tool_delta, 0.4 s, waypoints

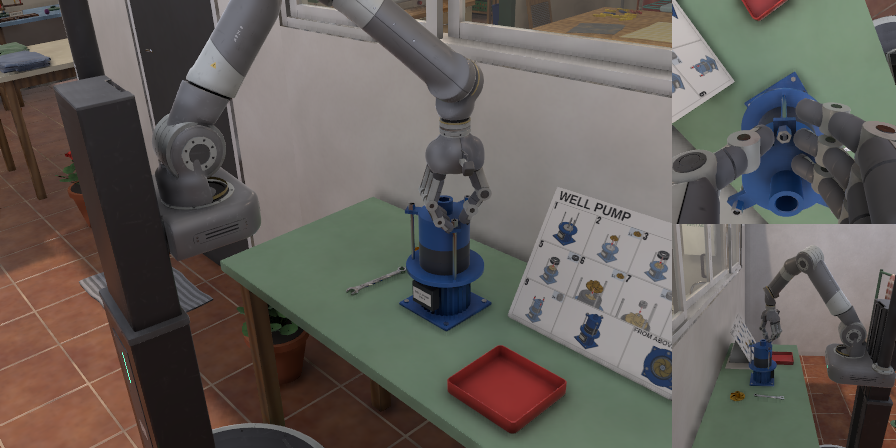R 192 625 1235, 0 100 0, -100 0 -7, 18, tips 0 -22 176, 30 19 178, 0 20 178, -30 20 178. Camera 891, -4 45 89, 100 8 0

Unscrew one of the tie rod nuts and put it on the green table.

R500500503500500530499t500500499i500499500m500501499r500500500
